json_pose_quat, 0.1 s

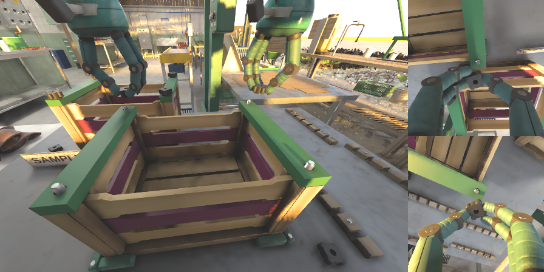R 523 -57 211, 1 5 -100, 71 70 4, 17, tips 0 -18 145, 12 18 147, -12 15 145. L 443 228 211, 4 -3 -100, -14 99 -3, 18, tips 0 18 146, 12 -15 146, -12 -18 147. Base. Head 10 36. Camera 194 16 297, 79 14 -59, 18 -98 0
{"right": {"position": [0.523, -0.057, 0.211], "rotation": [0.007, -0.387, -0.922, -0.024], "gripper": 0.017, "thumb": [0.000, -0.018, 0.145], "index": [0.012, 0.018, 0.147], "middle": [-0.012, 0.015, 0.145]}, "left": {"position": [0.443, 0.228, 0.211], "rotation": [0.018, -0.069, 0.997, -0.015], "gripper": 0.018, "thumb": [0.000, 0.018, 0.146], "index": [0.012, -0.015, 0.146], "middle": [-0.012, -0.018, 0.147]}, "base": [0.000, 0.000, 0.000], "head": [0.180, 0.634]}

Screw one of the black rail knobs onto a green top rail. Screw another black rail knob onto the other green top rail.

{"right": {"position": [0.519, -0.053, 0.210], "rotation": [0.006, -0.387, -0.922, -0.019], "gripper": 0.001, "thumb": [0.000, -0.009, 0.143], "index": [0.012, 0.010, 0.144], "middle": [-0.012, 0.011, 0.145]}, "left": {"position": [0.438, 0.227, 0.209], "rotation": [0.011, -0.085, 0.996, -0.013], "gripper": 0.002, "thumb": [0.000, 0.014, 0.145], "middle": [-0.012, -0.013, 0.146]}}
